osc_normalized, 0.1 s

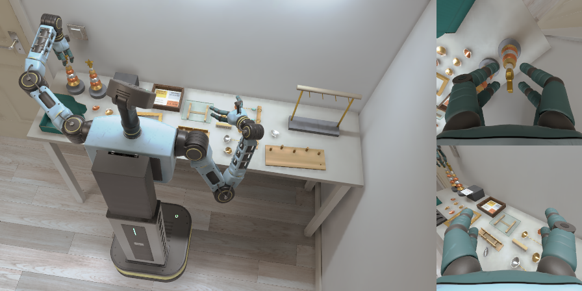R 332 -330 273, 76 56 -34, 59 -81 0, 112, tips 19 -66 131, 19 66 131, -19 66 131, -19 -66 131. L 531 468 219, 0 0 -100, 70 72 0, 32, tips 19 24 131, 19 -24 131, -19 -24 131, -19 24 131. Base. Camera -719 -339 1608, 53 1 -85, 12 -99 6

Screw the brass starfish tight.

[0.000, 0.000, 0.000, 0.000, 0.000, 0.000, -1.00, 0.000, 0.000, 0.000, 0.000, 0.000, 0.000, 0.000, 0.000, 0.000, 0.000, 0.000, 0.000, 0.000, 0.000, 0.000, 0.000, 0.000, 0.000, 0.34, 0.000, 0.000, 0.000, 0.000, 0.000, 0.000, 0.000, 0.000, 0.000, 0.000, 0.000, 0.000, 0.000, 0.000, 0.000]
